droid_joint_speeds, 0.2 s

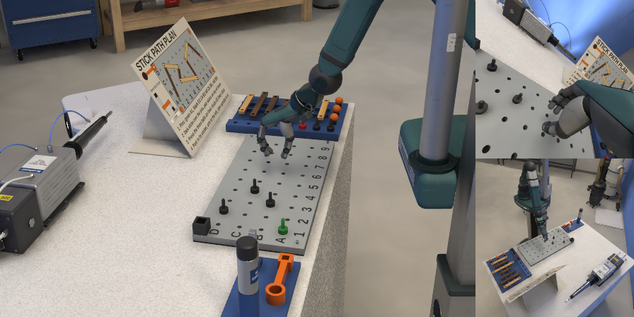R joints -66 33 123 -14 2, 255 469 998, -2 2 -100, 44 90 1, 26, tips 15 26 125, 24 68 125, 6 68 126. Torso joints 768. Base. Camera -1160 471 1774, 87 6 -49, 5 -100 -4

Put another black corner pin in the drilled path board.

[0.45, 0.13, -0.30, 0.21, -0.03, 0.73, 0.000, 0.000, 0.000, 0.000, 0.000, 0.000, 0.000, 0.000, 0.000, 0.000, 0.000, 0.000, 0.00]
